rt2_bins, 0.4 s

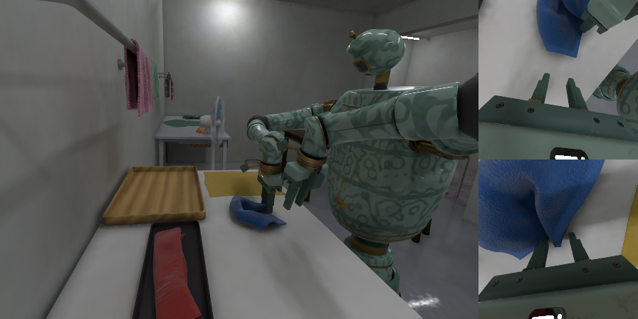R 408 -35 18, 0 0 -100, 1 -100 0, 41. L 398 134 108, 10 -25 -96, -92 -38 1, 34. Base. Camera 693 702 386, -23 -94 -26, -97 22 6

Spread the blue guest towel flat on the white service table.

0 128 128 128 128 128 128 175 128 128 128 128 128 128 176 128 128 128
